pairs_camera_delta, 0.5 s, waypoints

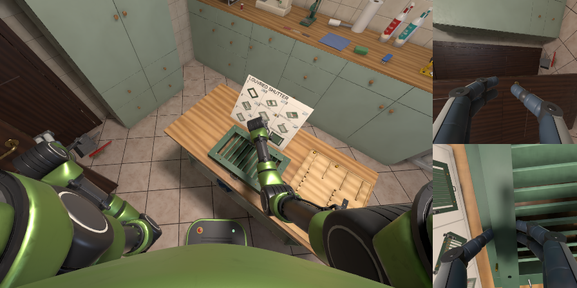R 235 -17 995, 0 51 86, -64 66 -39, 33, tips 0 -26 145, 12 25 147, -12 25 146. L -583 -12 591, -71 -44 55, 16 66 74, 20, tips 0 19 146, 12 -18 147, -12 -18 147. Base. Camera 931, 0 -49 -87

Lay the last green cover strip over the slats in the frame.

R: position x=+18 y=-18 z=+13 grip=-15 thumb thumb_x=+0 thumb_y=+11 thumb_z=-3 index index_x=+0 index_y=-9 index_z=-2 middle middle_x=+0 middle_y=-9 middle_z=-2 | L: position x=+0 y=+0 z=+0 rotation rx=+0.1 ry=+0.0 rz=+0.0 grip=-1 thumb thumb_x=+0 thumb_y=+0 thumb_z=+0 index index_x=+0 index_y=+0 index_z=+0 middle middle_x=+0 middle_y=+0 middle_z=+0 | base forward=+0 left=+0 turn_left=+0.0
